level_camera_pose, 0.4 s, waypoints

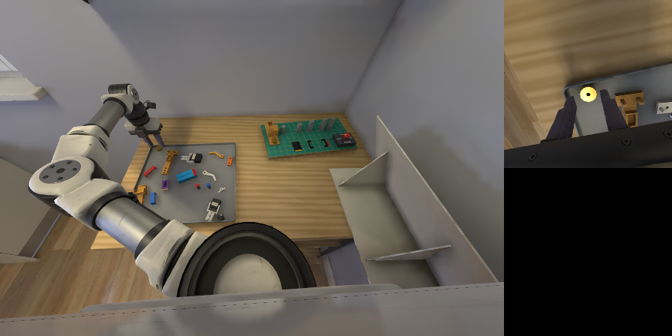R -413 527 506, 0 100 0, 100 0 5, 36. Base. Head -3 54. Camera 570, 0 81 58, 100 0 0
R397632377500600500600500505036 B500500500 E500500

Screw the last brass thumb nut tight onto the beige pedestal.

R397638377499600500600501495036
